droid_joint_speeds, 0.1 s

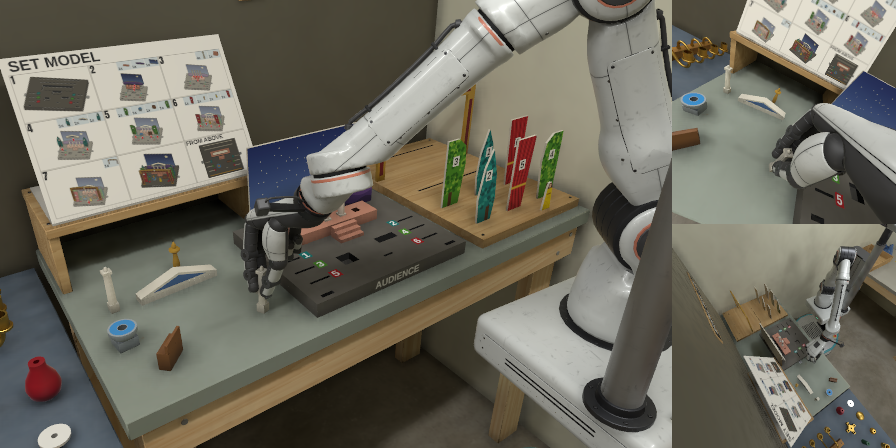R joints -56 15 120 -70 30 102, 438 449 859, -1 19 -98, 100 6 0, 2, tips 22 53 177, 34 76 178, 9 78 178, -14 57 91, -30 56 83. Torso joints 456. Base. Camera -344 761 1436, 76 -44 -48, -50 -86 1

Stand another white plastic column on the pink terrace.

[0.02, -0.14, -0.05, 0.32, 0.10, -0.42, 1.00, 0.001, 0.011, 0.006, 0.001, -0.012, -0.003, 0.002, -0.010, -0.009, 0.000, 0.000, -0.021, 0.005, 0.003, -0.021, 0.001, 0.000, 0.000, 0.00]
